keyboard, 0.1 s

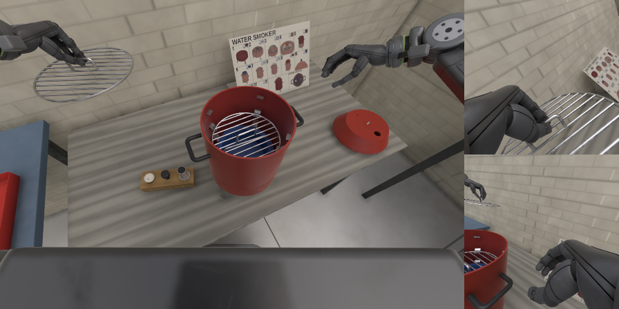R 261 316 423, -55 82 -17, -56 -21 80, 26, tips 12 20 104, 18 58 105, 3 59 105, -11 59 103, -23 61 92. L -354 259 414, 25 92 30, -4 31 -95, 0, tips 13 -33 104, 16 -43 106, 3 -42 103, -10 -38 102, -24 -39 92. Base. Head 0 59. Camera 697, 0 86 51, 100 0 0

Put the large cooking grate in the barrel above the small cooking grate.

R> x1 B -2 -22 1.2
